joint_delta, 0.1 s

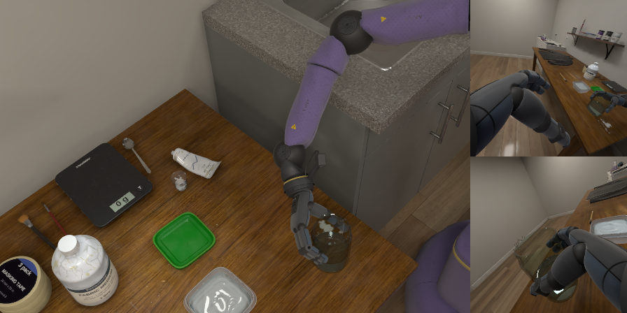R joints 75 57 -102 72 5 40 136, 555 -278 112, -15 89 -44, 99 17 0, 73, tips 16 -2 106, 26 86 107, 7 86 107. L joints 32 18 -21 129 39 -81 65, 475 62 264, 2 -78 -63, -100 -2 0, 83, tips 17 11 104, 26 -92 107, 7 -92 107. Torso joints 313. Camera 993 39 1078, -37 -50 -78, -73 68 -9

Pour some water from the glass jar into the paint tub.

R469486501522491509463485t502533499i500470497m500484500
